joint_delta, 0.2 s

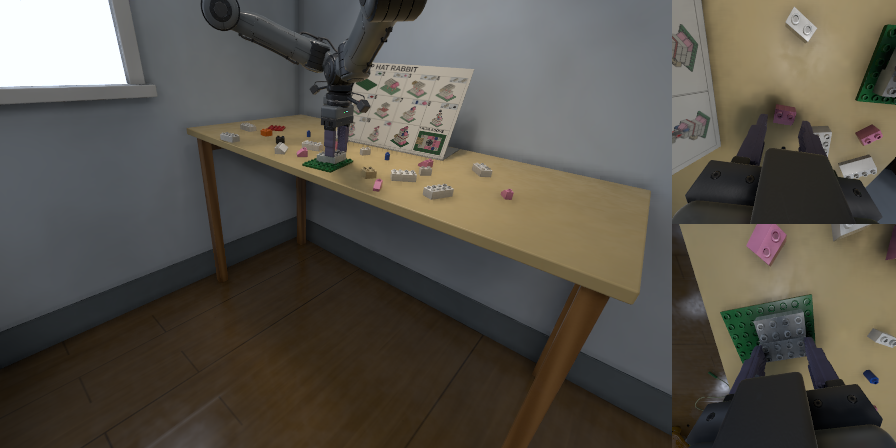R joints -7 17 -51 91 -15 -72 -33, 213 -50 781, 0 0 -100, 98 18 0, 57. L joints 2 6 -31 77 -25 -74 -29, 351 75 788, 0 0 -100, -100 -9 0, 46. Torso joints 614. Base. Camera -490 -669 1026, 67 58 -46, 67 -74 5

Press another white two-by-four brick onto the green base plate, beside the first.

R508494494470504517499490 L499501502502498498500500 T499 B500500500
